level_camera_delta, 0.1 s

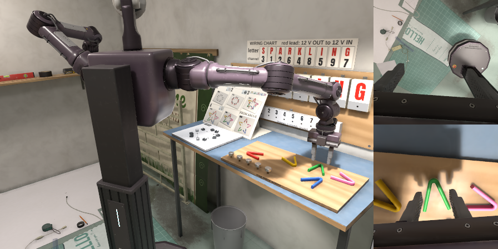R 528 512 930, 0 100 0, 75 0 -66, 47. L -530 240 1438, 0 100 0, 92 0 -40, 110. Base. Camera 571, -2 33 94, 100 5 0

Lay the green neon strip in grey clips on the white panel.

R500507502500500500500 L500500500500500500500 B500500500
